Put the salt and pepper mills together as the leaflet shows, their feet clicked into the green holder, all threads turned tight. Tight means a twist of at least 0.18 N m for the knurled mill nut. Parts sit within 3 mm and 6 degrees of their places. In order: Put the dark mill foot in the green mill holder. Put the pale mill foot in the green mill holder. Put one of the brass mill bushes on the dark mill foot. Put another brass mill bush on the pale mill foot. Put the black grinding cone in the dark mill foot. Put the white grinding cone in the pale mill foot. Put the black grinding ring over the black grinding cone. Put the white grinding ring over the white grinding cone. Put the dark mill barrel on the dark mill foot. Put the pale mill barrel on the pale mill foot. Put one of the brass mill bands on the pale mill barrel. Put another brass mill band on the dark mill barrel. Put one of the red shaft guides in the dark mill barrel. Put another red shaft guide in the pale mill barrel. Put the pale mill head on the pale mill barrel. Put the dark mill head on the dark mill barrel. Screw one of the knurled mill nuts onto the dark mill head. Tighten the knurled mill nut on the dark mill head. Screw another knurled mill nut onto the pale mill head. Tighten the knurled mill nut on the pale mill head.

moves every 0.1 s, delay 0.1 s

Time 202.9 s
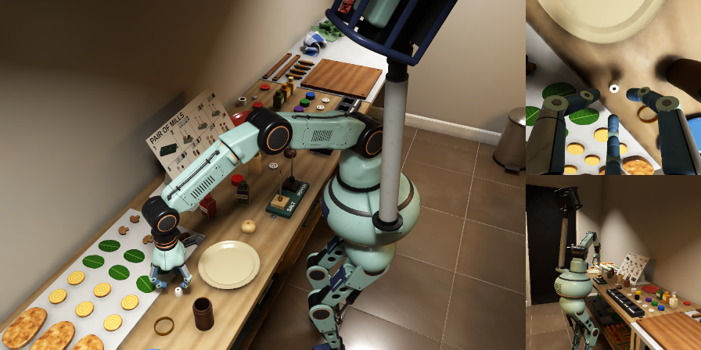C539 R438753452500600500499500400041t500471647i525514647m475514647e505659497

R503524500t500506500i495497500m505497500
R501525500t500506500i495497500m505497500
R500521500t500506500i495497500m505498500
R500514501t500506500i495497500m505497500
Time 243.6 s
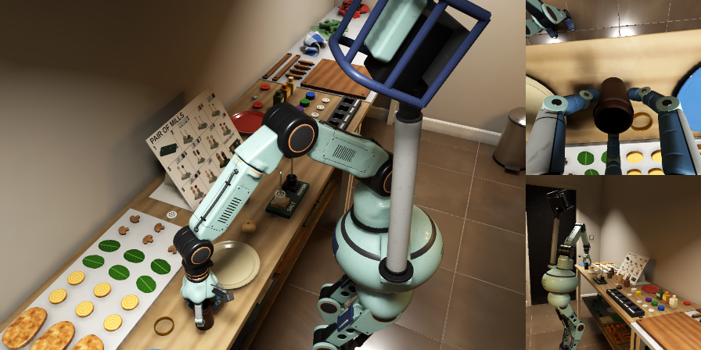C539 R461754427500600500413500451048t500468647i527516647m472516647e517637465

R500497500t500516495i480488491m520489492
R500486500m519489492
R500472500
R501458502500499500500
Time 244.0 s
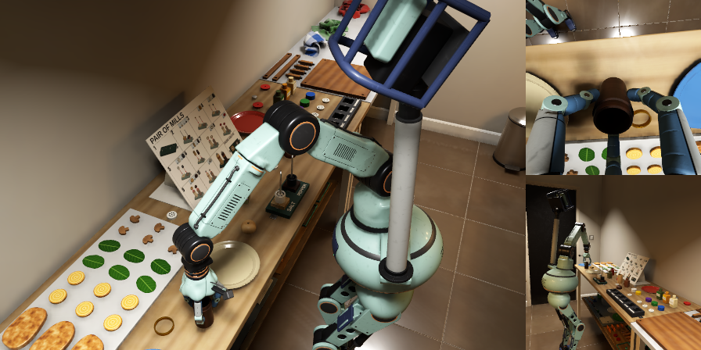C539 R461748427500600500413500451046t500469646i526515646m473516646e519634466

R502451507
R506454519
R510461532
R513473543500499499500
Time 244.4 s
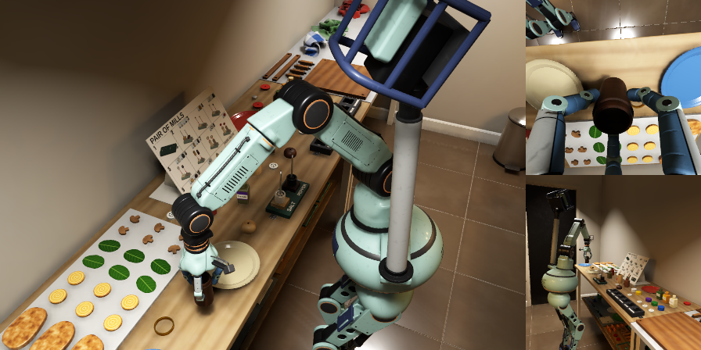C539 R464729435500600500413500450046t500469646i526515646m473516646e528622474

R515483549
R515489550
R516491550501500500500
R517492550501499500500
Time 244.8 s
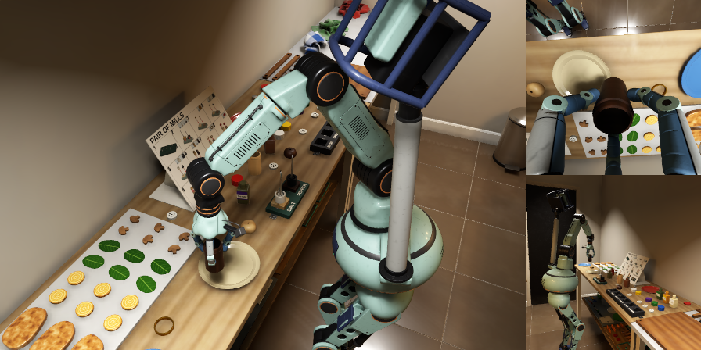C539 R470723457500600500414500449046t500469646i526515646m473516646e537613486

R518491551
R519490551
R520491550
R520491549501499500500
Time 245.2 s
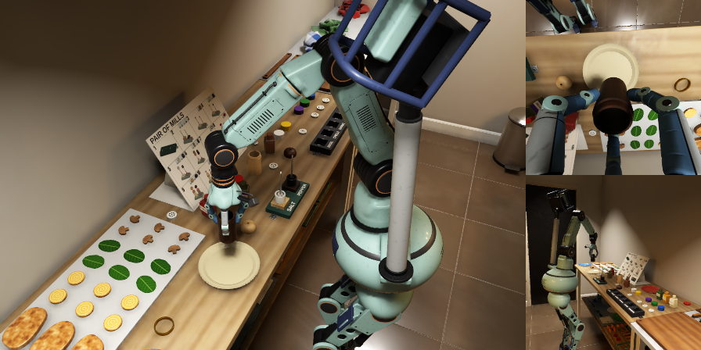C539 R479719479500600499414500448046t500469646i526515646m473516646e548607496

R521491550
R522491548
R522491548
R522491548501499499500
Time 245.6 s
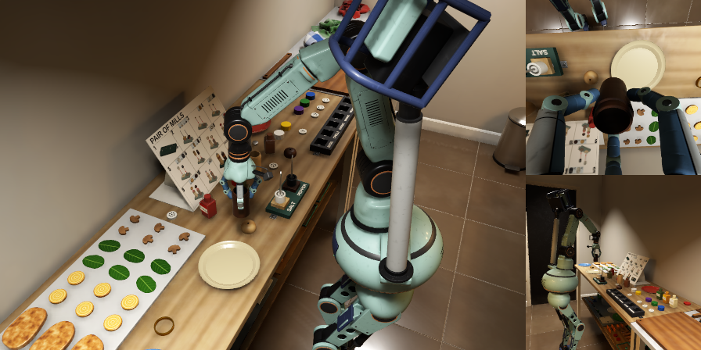C539 R488715501500600499415499447046t500469646i526515646m473516646e560603501

R523491548
R525490548
R525490547
R526491546501499500500
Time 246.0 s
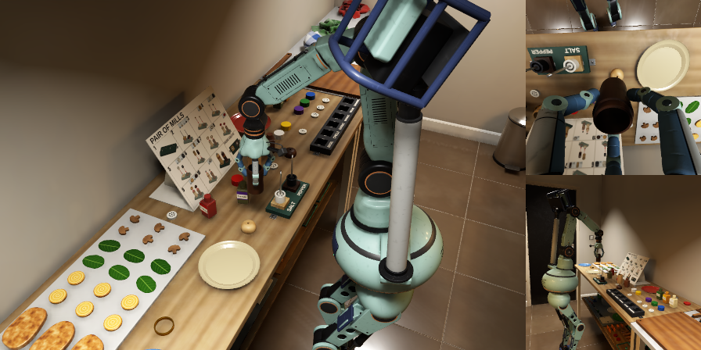C539 R499711522500600499416500447046t500469646i526515646m473516646e569601502

R526491548
R527491548
R528491547501499499500
R529491546
